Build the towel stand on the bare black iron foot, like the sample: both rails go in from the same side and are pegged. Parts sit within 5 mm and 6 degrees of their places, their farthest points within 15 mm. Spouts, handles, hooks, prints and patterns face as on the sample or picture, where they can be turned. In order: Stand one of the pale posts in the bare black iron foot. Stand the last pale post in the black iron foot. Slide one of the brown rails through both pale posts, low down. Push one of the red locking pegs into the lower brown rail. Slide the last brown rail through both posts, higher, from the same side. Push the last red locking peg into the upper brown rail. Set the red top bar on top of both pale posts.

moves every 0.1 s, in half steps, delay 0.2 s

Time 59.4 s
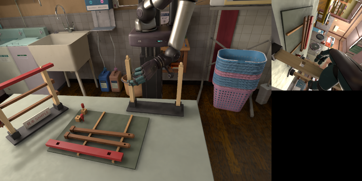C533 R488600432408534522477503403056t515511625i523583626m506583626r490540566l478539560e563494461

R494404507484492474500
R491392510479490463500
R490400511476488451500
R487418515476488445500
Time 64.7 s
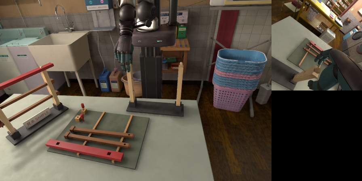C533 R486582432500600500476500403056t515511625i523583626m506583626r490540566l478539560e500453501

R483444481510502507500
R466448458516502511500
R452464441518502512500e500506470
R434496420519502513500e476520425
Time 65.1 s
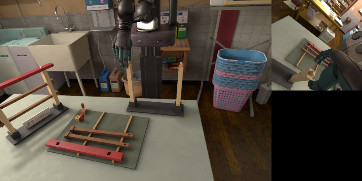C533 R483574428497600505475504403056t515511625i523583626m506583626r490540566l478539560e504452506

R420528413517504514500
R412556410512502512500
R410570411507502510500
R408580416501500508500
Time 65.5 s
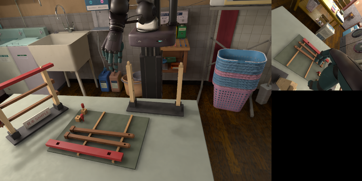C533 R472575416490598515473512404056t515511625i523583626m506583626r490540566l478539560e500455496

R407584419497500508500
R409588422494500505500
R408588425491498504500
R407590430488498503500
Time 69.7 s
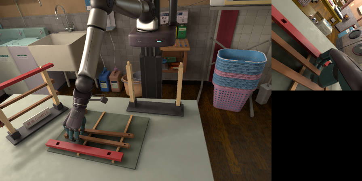C533 R426638378483599504474500404014t516532625i522561625m504561626r490540566l479539560e464516450

Rt500509499i499492499m500494498
Rt500511498i499491498m501493498
Rt500514496i499490496m501493497
Rt500516494i500494497m501493496
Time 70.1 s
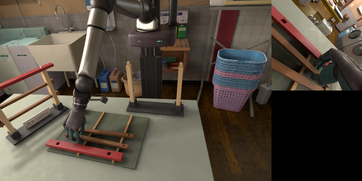C533 R426638378483599504474499404012t516532626i521560627m504559626r490540566l479539560e464516450

Ri501496498
hold
hold
hold
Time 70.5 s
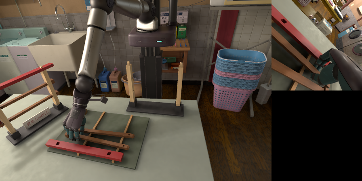C533 R426638378483599504474500404011t516533625i521560626m504558625r490540566l479539560e464516450

R500494500
R501488502
R501476502
R501464502t497503499i499496499m499499500
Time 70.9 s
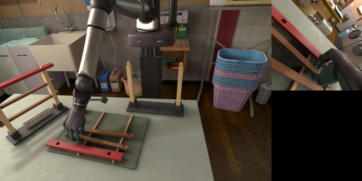C533 R426638378483599504474500404011t516534625i522560626m504559625r490540566l479539560e464516450

R501450502t497505499i498494498
R500442500t497507499i498492498m499498500
R501450502t499511498i499491497m499496499
R501462502t501514497m500495498
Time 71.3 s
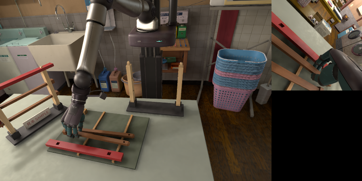C533 R426630378483599504474499404012t513532625i520559626m503560626r490540566l479539560e464510452

R501478502t502517495i501493497m501494497
hold
hold
Rt500505498i501499500m501498499
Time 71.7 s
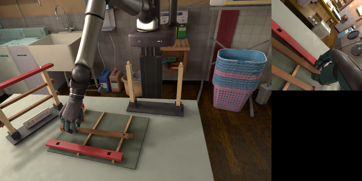C533 R426625378483599504474500404011t513533625i521559625m503560626r490540566l479539560e464506454

Rt501507497i500498500m502496499
R503498503t501509495i500497499m502494498
R512496503t502511494i499495498m501492497
R528494505503498501500t501513495i499493498m500491497
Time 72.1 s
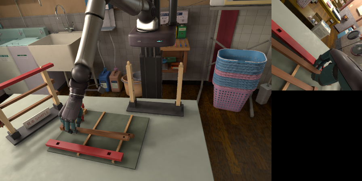C533 R426625378483599504474500404012t514533624i521560626m505560626r490540566l479539560e464506454

R558488507507494501500t501515496i499491498m499490496
R587486509513490501500
R611482509521484502500
R625482510526478504500
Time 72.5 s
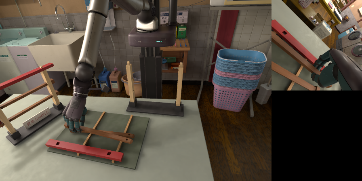C533 R432624379483598506476502403011t515533624i521559626m505558626r490540566l479539560e468504452

R629482510531474501500i500499499m500500499e551468491
R629486508535472500500i501500499e530480498
R625486506538470496500i501500499
R622488503541468495500i500495498m500495498
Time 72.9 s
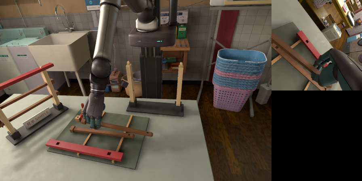C533 R456621381480596521490519402011t515535624i521563627m504561626r490540566l479539560e481496449

R620490504542466492500i499490496m500491496
R617492503543466488500m500489495
R615494503541466484500
R614494504541466479500
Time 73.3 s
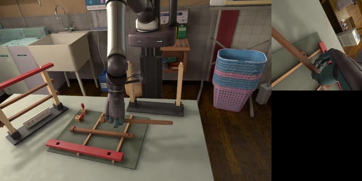C533 R476620382477589540510543410011t515536624i521562625m503561625r490540566l479539560e482498448

R612496505540464476500
R612496505538464472500
R612498505535466469500
R613498507531466466500
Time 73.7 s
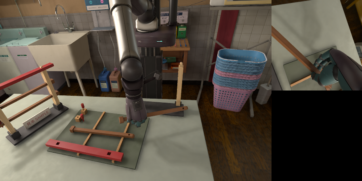C533 R496619383478580555534560427011t516535624i521562625m503559625r490540566l479539560e483507442

R613498509528466464500
R611496509522464462500
R610496512519464459500
R610496512514464459500
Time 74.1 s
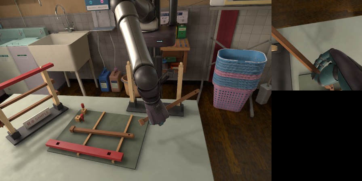C533 R516618384481574564560561448011t516535624i521562625m503559625r490540566l479539560e488519437

R609496515509464457500e530568480
R609496515505464456500e531562486
R608496517502464455500e536560486
R607496518498462457500e543554488
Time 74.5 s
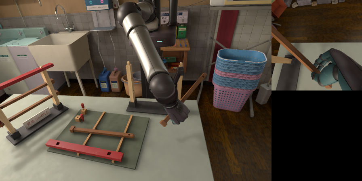C533 R536618386485574566583545468011t516535624i521562625m503559625r490540566l479539560e493530434

R607494518494460457500
R605494519489460457500
R604494522488458457500
R600492523484456459500
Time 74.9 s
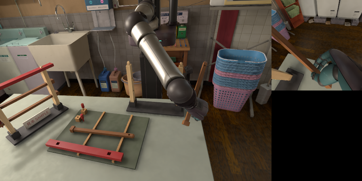C533 R555617388490579560597521489011t516535624i521561625m503559625r490540566l479539560e500538432

R598494524480454461500
R596492523478454461500
R595494526477452464500
R594492524476452465500
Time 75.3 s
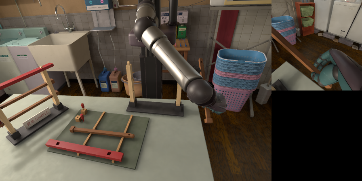C533 R570617391494586551599500512011t516535624i521561625m503559625r490540566l479539560e507542431

R590494526474450466500
R587494527473448468500
R583494529469448470500
R578492529468446473500
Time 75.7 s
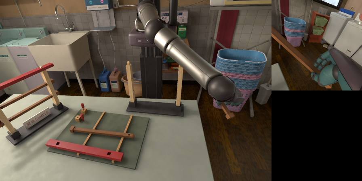C533 R589617395500594535587483545011t515535624i521561625m503559625r490540566l479539560e521545432

R571494527467446475500
R562496527466444478500
R553496527465444481500
R541496528464446483500e528482503
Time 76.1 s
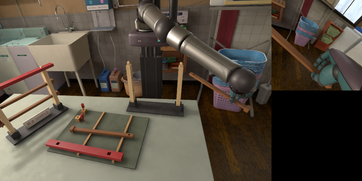C533 R602616398507598517565483574011t516535624i521561625m503559625r490540566l479539560e532544433

R527498525468450486500
R512498523471454489500
R501500517477466493500
R497500512485476496500
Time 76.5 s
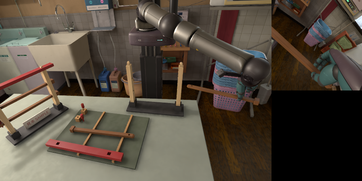C533 R608616401512599502541493591011t516535624i521561625m503559625r490540566l479539560e535541434

hold
R495498504
hold
hold
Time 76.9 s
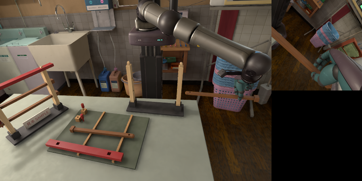C533 R608616403515599495527501596011t516535624i521561625m503559625r490540566l479539560e534538433

hold
hold
hold
R497498503
R495498504
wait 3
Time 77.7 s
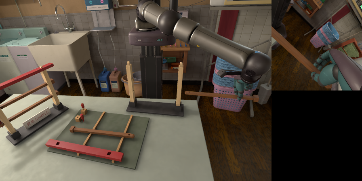C533 R608616403515599495527501596011t516535624i521561625m503559625r490540566l479539560e533538433

hold
R496498502499492503500
R491498500499484503500
R488500499500478504500
R488500499500478504500
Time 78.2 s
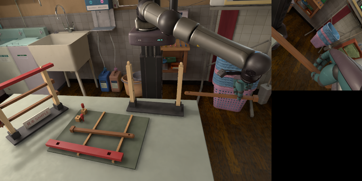C533 R608616403515599495525501597011t516535624i521561625m503559625r490540566l479539560e533538433

R492500501500484504500
hold
hold
hold
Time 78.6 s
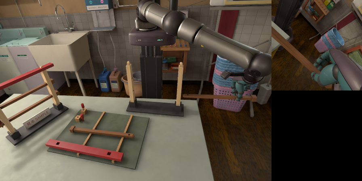C533 R606617402513599497514501599011t516535624i521561625m503559625r490540566l479539560e539539435

hold
R499498503503500501500
R499496503506498504500
R499498503509496505500
R499498503509496505500
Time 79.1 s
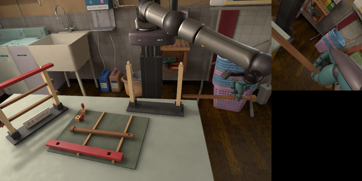C533 R606617402512599497513501599011t516535624i521561625m503559625r490540566l479539560e539540435

hold
hold
hold
hold
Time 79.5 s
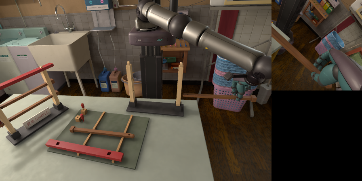C533 R606617402510599502512496599011t516535624i521561625m503559625r490540566l479539560e546544438

R496498506501500502500
R492498508
R486498508502500504500
R480496509
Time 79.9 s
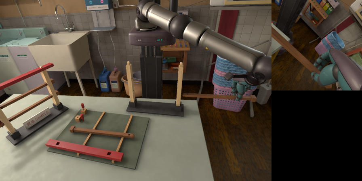C533 R606617402509600503512496599011t516535624i521561625m503559625r490540566l479539560e546544438

R475496509
R472496510
R464498512502498499500
R451498513
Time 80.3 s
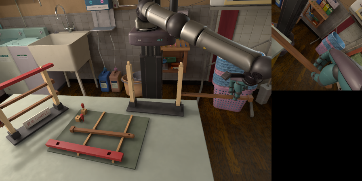C533 R602617404508600503512496599011t516535624i521561625m503559625r490540566l479539560e541541436

R440498518
R432496519
R428496521
R426496520
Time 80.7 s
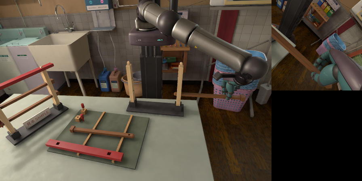C533 R595617405508600504511495599011t516535624i521561625m503559625r490540566l479539560e533538433

R428498519e421482496
R428498519
R428498519
R428496519
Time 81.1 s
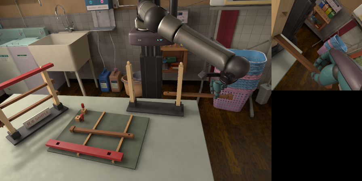C533 R581617409508600504511495599011t516535624i521561625m503559625r490540566l479539560e515533431

R428498521
R430496520
R436498518
R446498515
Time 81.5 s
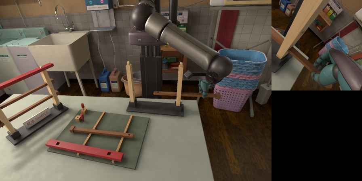C533 R570616411508600504511495599011t516535624i521561625m503559625r490540566l479539560e506530432

R461498511
R476496506
R489498505
R495498504
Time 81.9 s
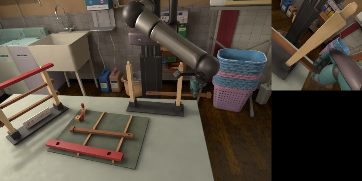C533 R561616413508600504511495599011t516535624i521561625m503559625r490540566l479539560e497527433

hold
hold
Rt500510497i500494498m501494498
Rt500503499i500498499m500498499
Rt500499500i500501500m500501500
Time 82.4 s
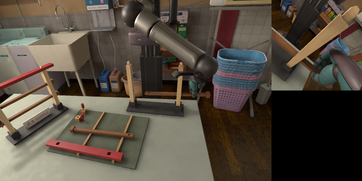C533 R560616414508600504511495599011t516534624i521561625m503559625r490540566l479539560e496526433

Rt500497500i500503500m499503500
Rt500496500i499505500m499505500
Rt500493500i501507500m501507500
Ri502504500m502506500
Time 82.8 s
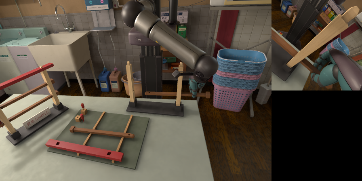C533 R560616414508600504511495599017t516531624i521564625m502562625r490540566l479539560e496526433

Rm503503500
hold
Ri501500500
hold
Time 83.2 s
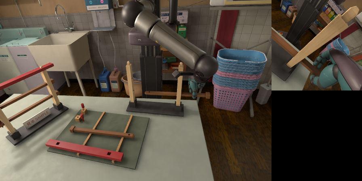C533 R560616414508600504511495599028t515525624i523569625m505568625r490540566l479539560e496526433

hold
hold
Rm501501500
hold
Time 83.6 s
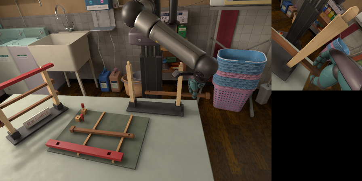C533 R560616414508600504511495599028t515525624i524569625m506568625r490540566l479539560e496526433

hold
hold
hold
hold
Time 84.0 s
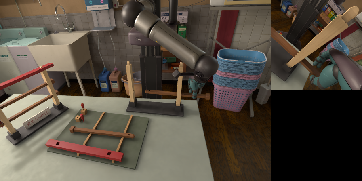C533 R560616414508600504511495599028t515525624i524569625m507569625r490540566l479539560e496526433

hold
hold
hold
hold
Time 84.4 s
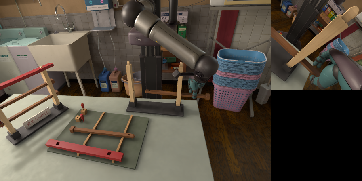C533 R560616414508600504511495599028t515525624i524569625m507569625r490540566l479539560e496526433

hold
hold
hold
hold
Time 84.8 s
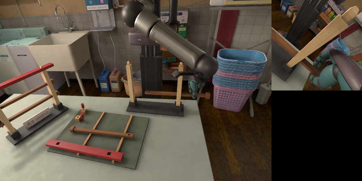C533 R560616414508600504511495599028t515525624i524569625m507569625r490540566l479539560e496526433

hold
hold
hold
hold
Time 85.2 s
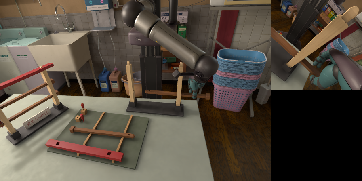C533 R560616414508600504511495599028t515525624i524569625m507569625r490540566l479539560e496526433

hold
hold
hold
hold
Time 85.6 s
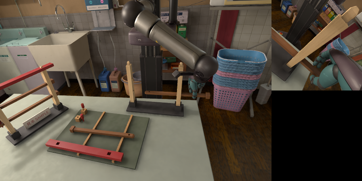C533 R560616414508600504511495599028t515525624i524569625m507569625r490540566l479539560e496526433

hold
hold
R497486503
R495468504
